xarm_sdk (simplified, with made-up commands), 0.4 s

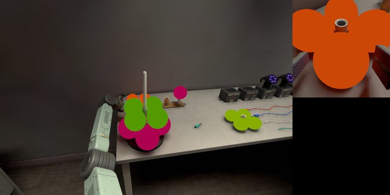R 1057 -46 49, 58 -62 -53, -73 -68 0, 111. Base. Head -9 30. Camera 245 -14 585, 86 -14 -50, -16 -99 0
arm.set_servo_cartesian([1057.3, -45.7, 48.8, 179.9, -58.0, -47.1])
arm.set_gripper_position(788)
base.move(0.0, 0.0, 0.0)
head.move(-9.0, 30.0)

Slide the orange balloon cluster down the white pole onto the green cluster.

arm.set_servo_cartesian([1057.4, -46.0, 48.6, 179.9, -58.0, -47.1])
arm.set_gripper_position(582)
base.move(0.1, 0.1, 0.0)
